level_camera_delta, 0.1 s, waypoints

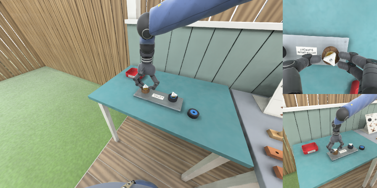R 30 388 519, 1 100 0, -89 1 46, 44, tips 0 -34 159, 15 33 160, -15 33 160. Camera 455, 0 65 76, 100 0 0

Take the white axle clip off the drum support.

R500502500500500500501t500500501i500499500m500499500
